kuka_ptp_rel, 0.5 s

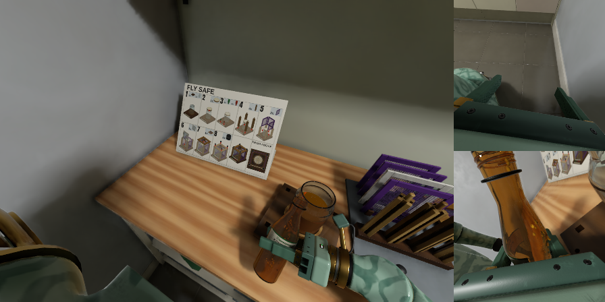R joints 39 42 -65 119 -82 32 -31, 343 29 931, 0 98 -19, 76 -12 -64, 58. L joints -5 25 -55 40 70 -64 17, -97 336 468, -71 -1 -71, 12 98 -13, 110. Torso joints 312. Base. Head 28 42. Camera 150 39 1354, 66 35 -67, 47 -88 0

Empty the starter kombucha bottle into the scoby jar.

R: PTP_REL {A1 8.89, A2 -16.21, A3 -9.95, A4 -3.85, A5 -29.70, A6 -3.81, A7 14.66}
R: GRIP(47.8)
L: PTP_REL {A1 -0.01, A2 0.01, A3 -0.01, A4 0.04, A5 -0.02, A6 -0.01, A7 0.05}
